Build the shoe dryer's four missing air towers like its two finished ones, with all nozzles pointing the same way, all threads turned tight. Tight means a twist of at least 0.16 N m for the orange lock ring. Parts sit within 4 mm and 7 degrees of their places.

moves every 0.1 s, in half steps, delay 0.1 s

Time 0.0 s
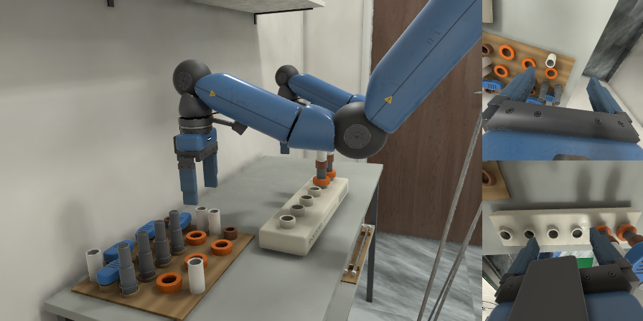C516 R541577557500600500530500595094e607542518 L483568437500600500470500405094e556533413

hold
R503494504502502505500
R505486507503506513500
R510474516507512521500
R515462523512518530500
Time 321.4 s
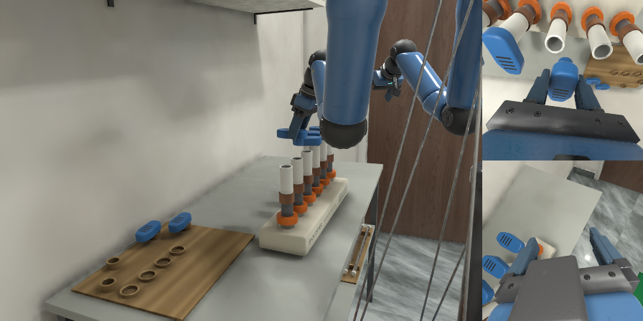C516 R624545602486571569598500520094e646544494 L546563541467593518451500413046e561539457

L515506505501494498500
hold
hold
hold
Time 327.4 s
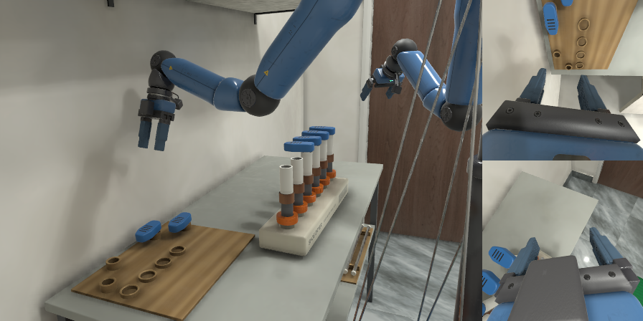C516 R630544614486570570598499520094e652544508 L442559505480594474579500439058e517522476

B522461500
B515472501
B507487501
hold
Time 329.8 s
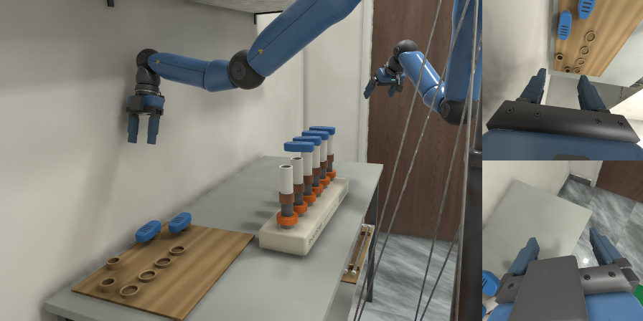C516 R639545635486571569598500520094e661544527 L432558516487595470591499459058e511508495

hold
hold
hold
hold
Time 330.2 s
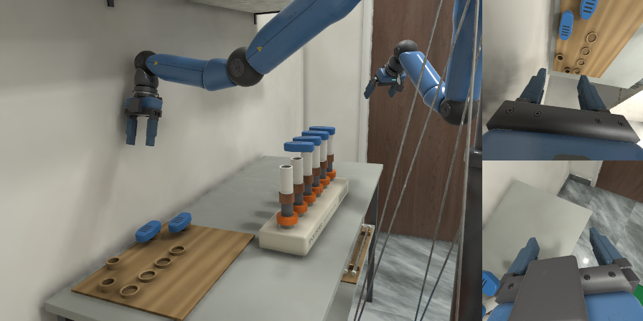C516 R639545635486571569598500520094e661544527 L432558516487595470592500460058e509507495

hold
L499500502
L500500504500498500500
L501498503
hold
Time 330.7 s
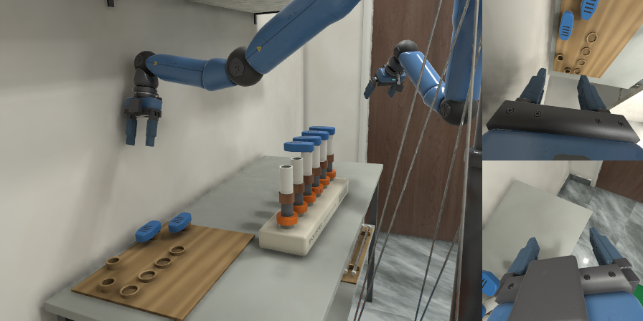C516 R639545635486571569598500520094e661544527 L431559516487595470592500461058e509506496

hold
hold
R500504500 L500506500
R500514500e500514500 L500514500e500516500
R500526500e499528502 L500524500e500530500
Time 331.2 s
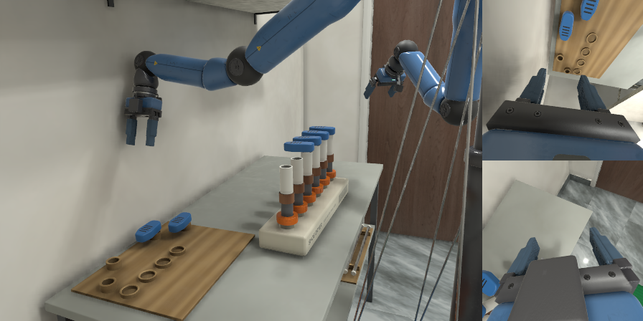C516 R639545635486571569598500520094e661544527 L431559516487595470592500461058e509506496

R500534500e499538502 L500534500e500538500
R500540500e500540500 L500540500e500540500
R500548500e501542494 L500548500e501542498
R500550500e501540494 L500550500e501542498
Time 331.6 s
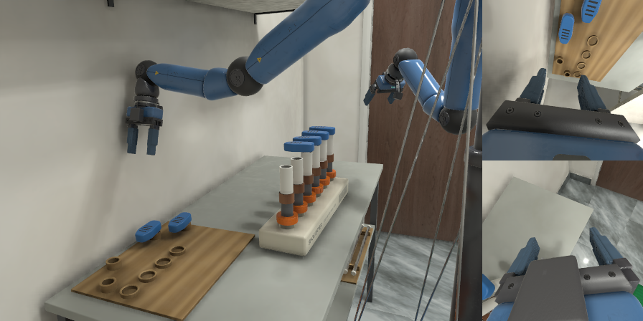C516 R639552635486571569598500520094e661551527 L432566517487595470592500461058e509514496

R501544498e502540496 L500544500e500542500
R501540498e500542500 L500540500e500542500
R500540500e499542502 L500540500e500544500
R500540500e499542502 L500540500e501544498
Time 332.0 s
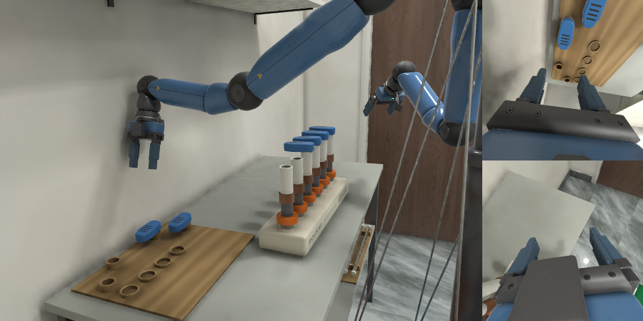C516 R639562634486571569598500520094e661561526 L431576517487595470592500461058e509523496

R500542500e500542500 L500542500e501544498
R500542500e500542500 L501542498e501544498
R500542500e500542500 L501542498e501544498
R500542500e500542500 L500542500e500542500
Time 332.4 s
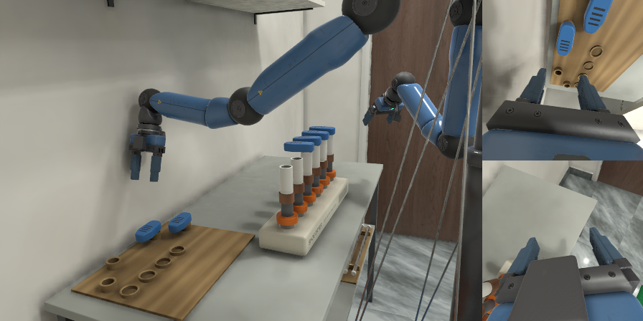C516 R639571635486571569598500520094e661570526 L431585517487595470592500461058e509532496

R500542500e500542500 L500542500e500542500
R501542498e500542500 L500542500e500542500
R501540498e500542500 L500540500e500542500
R502538501e499542502 L500538500e500542500
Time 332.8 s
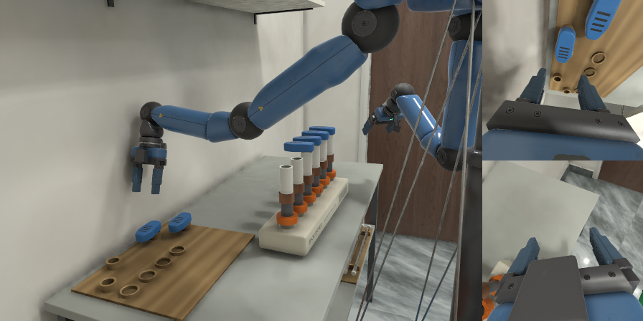C516 R639582635486571569598500520094e661580526 L432596516488595470592500461058e509542496

R502540501e499542502 L500538500e500542500
R500542500e500542500 L500542500e500544500
R500542500e500542500 L500542500e500544500
R500540500e500542500 L500542500e500544500
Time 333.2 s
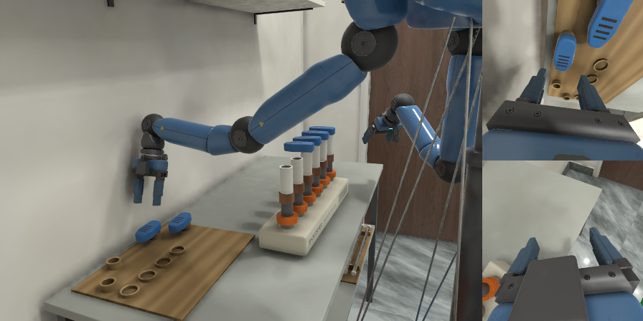C516 R639591635486571569598500520094e661589526 L431605516487595470592500461058e509551496

R500538500e499542502 L500538500e500544500
R500530500e499542506 L500528500e500542500
R501520498e500528504 L500518500e500530500
L503508499
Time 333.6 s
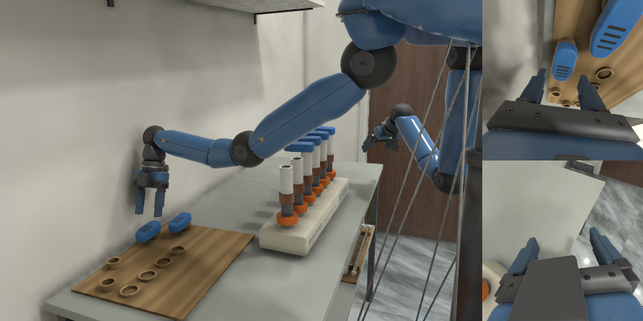C516 R639599635486571569598500520094e661598527 L431613517487595470592500461058e509561496

L501502498
hold
R500502500
hold
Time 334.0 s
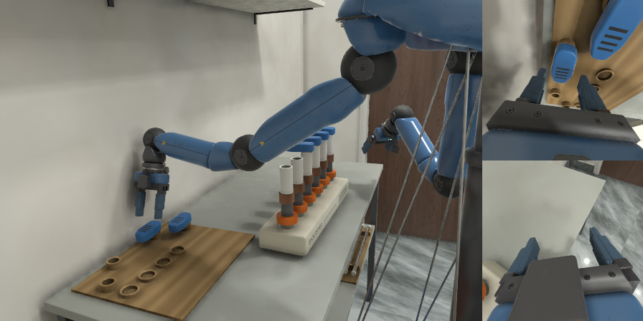C516 R639600634486571569598500520094e661600527 L432614516487595470592500461058e509562496

hold
L501508503
L503520504
L501534503500502500500
L501544503
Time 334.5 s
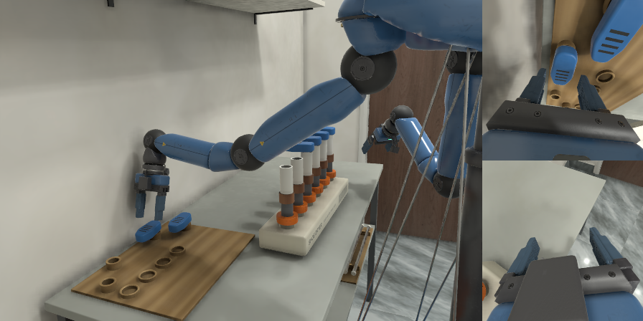C516 R639600635486571569598500520094e661600527 L432615517487595470592500461058e509562496

L501542503
L500534500
L500520500
L500510500
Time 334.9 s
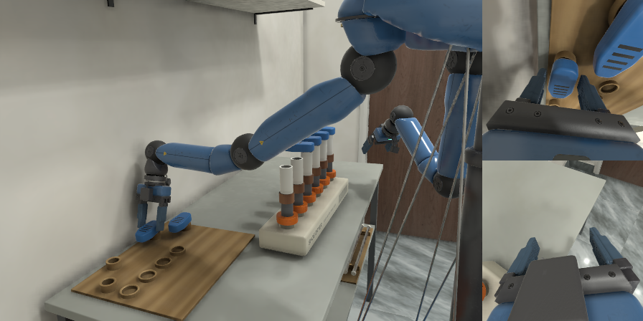C516 R639600635486571569598500520094e661600527 L432624517487595470592500460058e509561496

L500502500
hold
L500500500500500500480
hold
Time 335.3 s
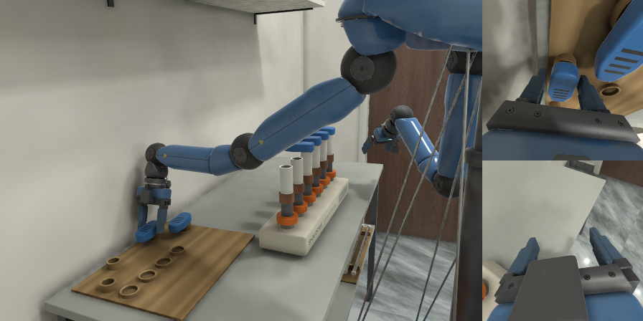C516 R639600635486571569598500520094e661600527 L432626517487595470592500460058e509561496

hold
hold
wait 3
L501498498500500500490
hold
